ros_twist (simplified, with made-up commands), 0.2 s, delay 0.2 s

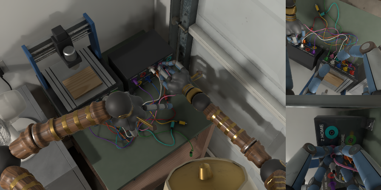R 950 -23 916, 85 50 -19, -47 54 -70, 8, tips 0 -15 177, 14 0 177, 0 12 176, -14 0 177. L 600 137 1120, 33 -12 -94, -94 -13 -31, 32, tips 0 26 163, 145 0 159, 0 -26 163, -145 0 158. Base. Camera 4 114 2301, 50 -2 -87, -9 -100 -3

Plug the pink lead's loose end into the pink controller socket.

right_twist: {linear: {x: 0.027, y: 0.010, z: -0.004}, angular: {x: 0.06, y: -0.09, z: 0.26}}
right_gripper: {position: 0.000}
right_thumb: {thumb_x: 0.000, thumb_y: 0.000, thumb_z: 0.000}
right_index: {index_x: 0.000, index_y: 0.000, index_z: 0.000}
right_middle: {middle_x: 0.000, middle_y: 0.000, middle_z: 0.000}
right_ring: {ring_x: 0.000, ring_y: 0.000, ring_z: 0.000}
left_twist: {linear: {x: -0.001, y: -0.002, z: 0.001}, angular: {x: 0.00, y: 0.00, z: 0.00}}
left_gripper: {position: 0.032}
left_thumb: {thumb_x: 0.000, thumb_y: 0.000, thumb_z: 0.000}
left_index: {index_x: 0.000, index_y: 0.000, index_z: 0.000}
left_middle: {middle_x: 0.000, middle_y: 0.000, middle_z: 0.000}
left_ring: {ring_x: 0.000, ring_y: 0.000, ring_z: 0.000}
cmd_vel: {linear: {x: -0.002, y: -0.001}, angular: {z: 0.00}}
